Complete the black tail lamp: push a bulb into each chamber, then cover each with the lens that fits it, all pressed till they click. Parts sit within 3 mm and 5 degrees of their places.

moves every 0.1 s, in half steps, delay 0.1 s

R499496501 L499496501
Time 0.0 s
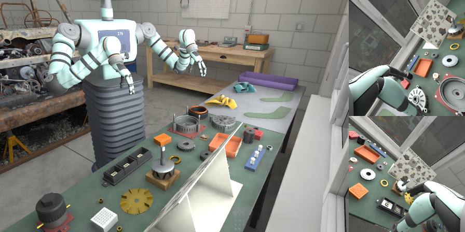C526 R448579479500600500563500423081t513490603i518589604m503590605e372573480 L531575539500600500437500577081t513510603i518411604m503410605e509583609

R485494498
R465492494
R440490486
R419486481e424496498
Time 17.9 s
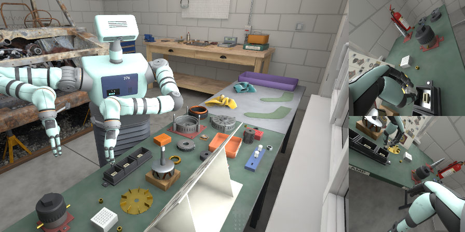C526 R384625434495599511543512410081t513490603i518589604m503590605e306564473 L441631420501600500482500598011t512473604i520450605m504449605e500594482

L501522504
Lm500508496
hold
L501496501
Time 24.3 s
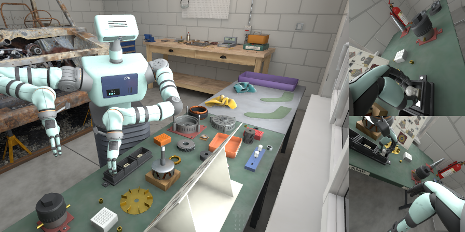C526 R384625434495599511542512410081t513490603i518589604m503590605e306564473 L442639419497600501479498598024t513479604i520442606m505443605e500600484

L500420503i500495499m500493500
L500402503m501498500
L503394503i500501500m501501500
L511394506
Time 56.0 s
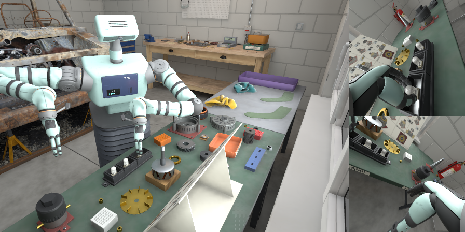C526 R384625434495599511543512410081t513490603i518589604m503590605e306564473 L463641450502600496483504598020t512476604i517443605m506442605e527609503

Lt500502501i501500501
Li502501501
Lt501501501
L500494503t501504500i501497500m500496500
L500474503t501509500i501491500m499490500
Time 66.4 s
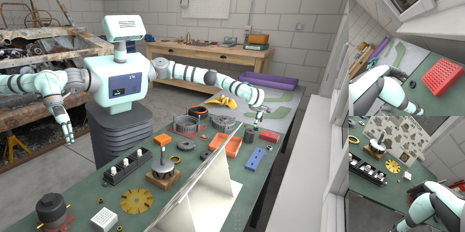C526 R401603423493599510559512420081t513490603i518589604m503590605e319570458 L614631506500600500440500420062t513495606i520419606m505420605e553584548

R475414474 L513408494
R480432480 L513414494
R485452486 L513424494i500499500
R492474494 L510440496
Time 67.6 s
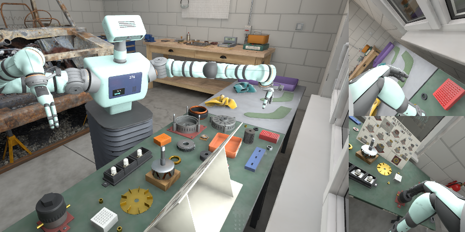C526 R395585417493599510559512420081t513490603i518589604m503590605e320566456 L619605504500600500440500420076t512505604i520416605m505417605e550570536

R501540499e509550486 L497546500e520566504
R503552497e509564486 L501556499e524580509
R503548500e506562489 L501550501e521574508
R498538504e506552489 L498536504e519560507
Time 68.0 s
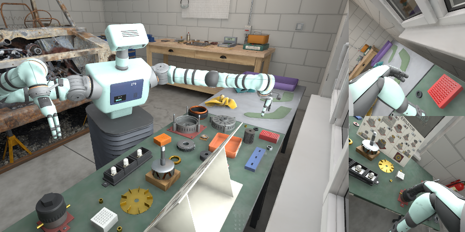C526 R396596416492599511559513420081t513490603i518589604m503590605e321576455 L619617503499600501440500420076t512505604i520416605m505417605e553582538

R497534505500500500500e508548491 L496532504500500500500e519552507
R497536503e509552489 L494536505e521552508
R499534501e511550488 L497534503e521544508
R499532501e508548491 L499530501e521532511
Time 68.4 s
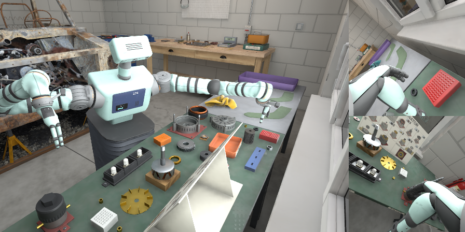C526 R396605416492599510559513420081t513490603i518589604m503590605e322589453 L619626503499600501440500420076t512505604i520416605m505417605e558595541

R498532504e508550491 L496528504e519522515
R497524505e509546492 L495520507499500499500e517510517
R495510507499500499500e506530495 L495504507e511498512
R495498507e503508500 L497492505497500500500e503490503
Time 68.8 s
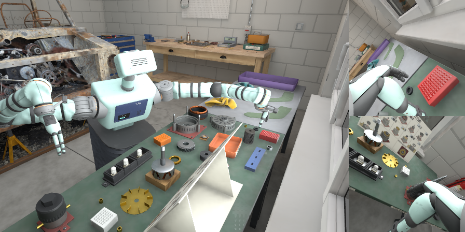C526 R396612417492599510559513420081t513490603i518589604m503590605e323600452 L619633504500600501440501420076t512505604i520416605m505417605e563600546

hold
L496496504
hold
hold
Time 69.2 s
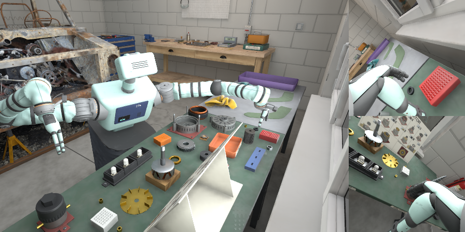C526 R395611418493599510559512420081t513490603i518589604m503590605e323601452 L618631504500600500440500420076t512505604i520416605m505417605e563598548

L515510492t500498500i500502500
L529520485t500490502i500504501m500504500
L541536477500498500500t500498500i500501500m500502500
L547548475t500492501i500503501m500504500
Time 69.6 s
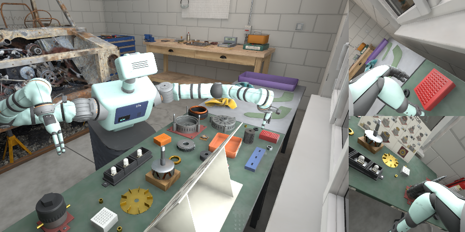C526 R395611417492599510559512420081t513490603i518589604m503590605e323601452 L623634501500600500440500420069t512500605i520419606m505418605e563600543

L532552482t501482500i499509501m500509500
L513550494501502499500t500501500i500499500m500501500
L504540502t500507499i500498499m500498500
L498530504t500513499m500495500
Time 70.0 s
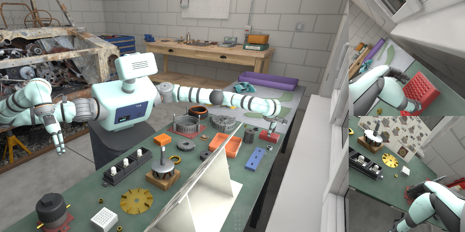C526 R395611417493599510559512420081t513490603i518589604m503590605e323601452 L630644498499600500440500420057t513493606i520422607m505423605e560606530

L500530503t500507499
L501514501t500501500
Lt500499500
hold
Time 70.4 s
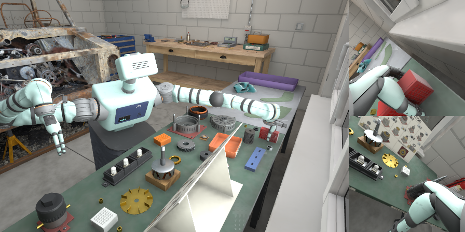C526 R396611417492599510559513420081t513490603i518589604m503590605e323601452 L630649498499600500440500420071t513503605i520420606m505420605e560608530

hold
hold
L497500503
L497500503
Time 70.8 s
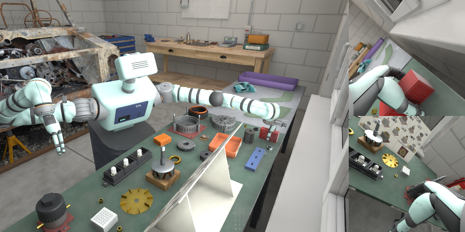C526 R395611417492599510559513420081t513490603i518589604m503590605e323601452 L630648498500600500440500420070t513502605i520420606m505420605e560608530

hold
hold
L493488504t500504500i500496500m500496500
L493480507t500507499i500493499m500493500
L495476510
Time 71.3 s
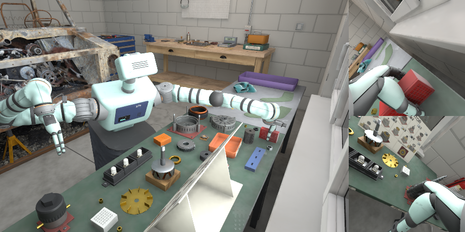C526 R395611417492599510559513420081t513490603i518589604m503590605e323601452 L630648498500600500440500420072t513503605i520419606m505419605e560608531

L498474510
L499474511i500499500
L502478517
L506482519
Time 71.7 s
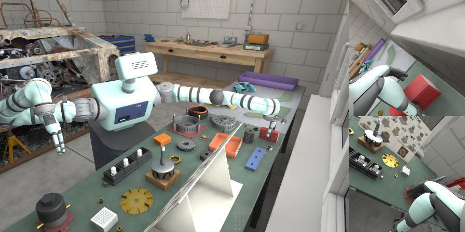C526 R395611417492599510559513420081t513490603i518589604m503590605e323601452 L630643499500600500440500420081t513509604i520413605m505413605e561605532

L509486519
L507486517
L507486517
L509488519
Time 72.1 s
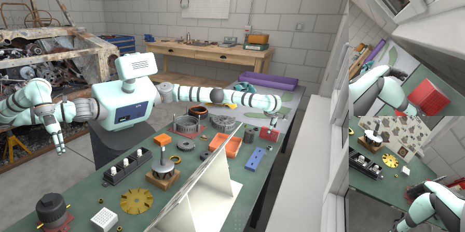C526 R395611417492599510559513420081t513490603i518589604m503590605e323601452 L632640503499600500440500420081t513509604i520413605m505413605e561604533

L509490519
L509492519
L509494519
L509494519
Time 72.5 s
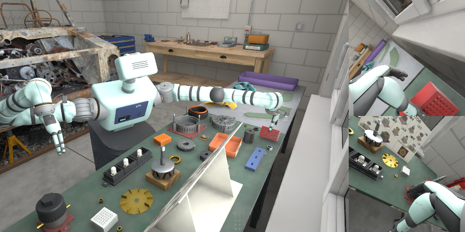C526 R395611417492599510559513420081t513490603i518589604m503590605e323601452 L635638507499600500440500420081t513509604i520413605m505413605e561603533

L509496519
L509498519
L507498517
L503498513
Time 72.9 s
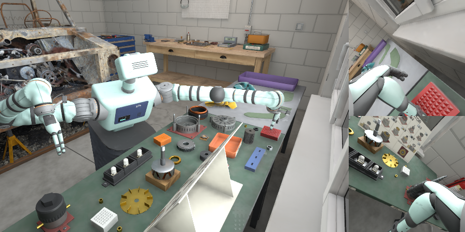C526 R395611417492599510559513420081t513490603i518589604m503590605e323601452 L638638510499600500440500420081t513509604i520413605m505413605e561602532

hold
hold
hold
hold
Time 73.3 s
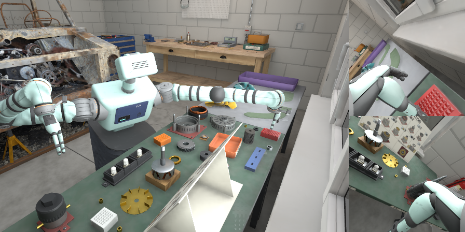C526 R395611417492599510559513420081t513490603i518589604m503590605e323601452 L639638511499600500440500420081t513509604i520413605m505413605e560602532

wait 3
L488496495t500496501i500503501
L481496487t500489502i500505501m500504500
L480500483499502499500t500497501i500503501m500502500
L480500480t500494501i500502500m500502500e500500503
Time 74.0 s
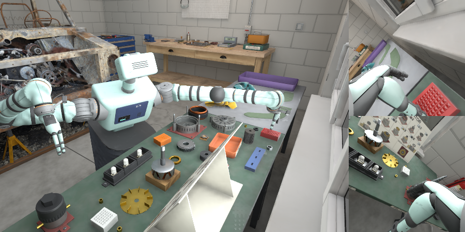C526 R395611417492599510559513420081t513490603i518589604m503590605e323601452 L637638510500600501440500420078t513505605i520415606m505413605e561602533

L481502482500502500500t500485501i500507501m500507500
L484502485t500499500i500499500m500502500
L486506491t500506499i500498499m500500499
L490510495m500497500
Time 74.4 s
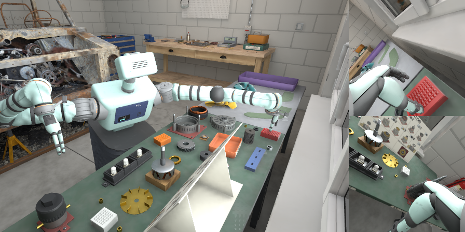C526 R395611417492599510559513420081t513490603i518589604m503590605e323601452 L634639505500600500439500421062t513494606i520420607m505419605e561603534

L494514500
L497516503
L497516503
L497518503
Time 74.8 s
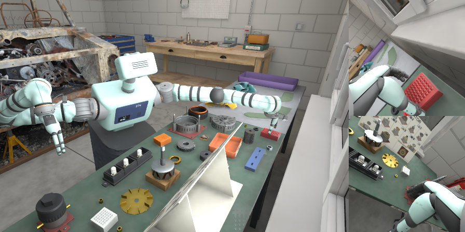C526 R395611417492599510559513420081t513490603i518589604m503590605e323601452 L633642504500600500439500421075t513504605i520417605m505416605e561604535

L496516504
L496512504
L497508503
L497506503
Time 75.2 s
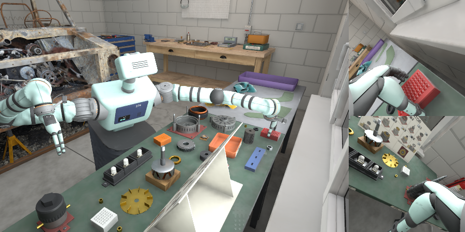C526 R395611417492599510559513420081t513490603i518589604m503590605e323601452 L633646504500600500439500421076t513505605i520417605m505416605e562606535

L497504503
hold
hold
hold
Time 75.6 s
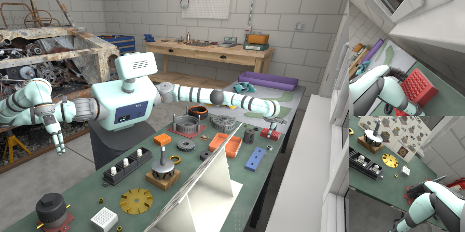C526 R395611417492599510559513420081t513490603i518589604m503590605e323601452 L633648504500600500439500421076t513505605i520417605m505416605e562607535

hold
hold
L497494503
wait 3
Lt500497500i500505500m500505500
hold
